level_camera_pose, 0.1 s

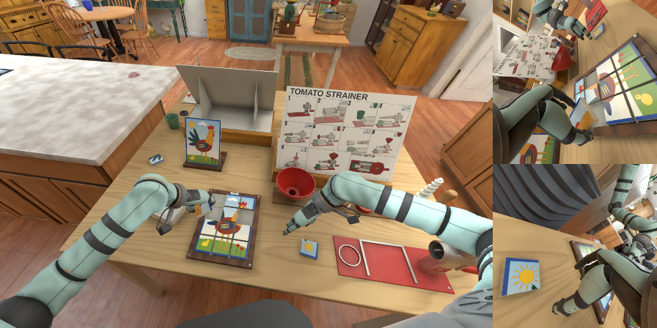R 162 587 282, -12 99 7, -91 -8 -41, 47, tips 13 -1 104, 13 80 105, 5 36 63. L -131 549 334, -6 97 23, -91 4 -41, 31, tips 13 -9 105, 13 -69 105, 5 -38 52. Base. Camera 644, 1 72 69, 100 -1 0
R541647321488599507409492459047t500500500i500500500m500500500 L467637334494597523409504459031t500500500i500500500m500500500 B500500500

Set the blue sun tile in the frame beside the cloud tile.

R545648316482598508427492432047t500501500m500499500 L482638334499596528402504483016t500488499i501511499
